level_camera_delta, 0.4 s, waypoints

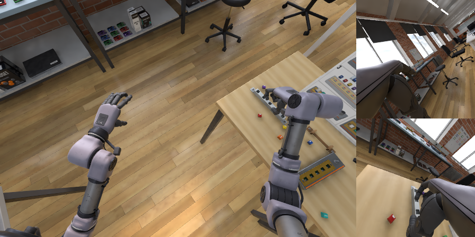R 412 622 309, 0 100 0, -14 0 99, 23, tips 16 20 108, 23 73 110, 5 44 74, -11 40 66, -27 38 60. L -212 575 260, 22 77 59, -20 63 -75, 96, tips 15 12 123, 26 -105 124, 5 -106 125, -16 -106 122, -40 -102 103. Base. Camera 683, 0 93 36, 100 0 0

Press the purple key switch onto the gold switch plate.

R503500517500507500501t500499500i500500500m500500500r500500500l500500500 L500500500i500500500m500500500 B500500500
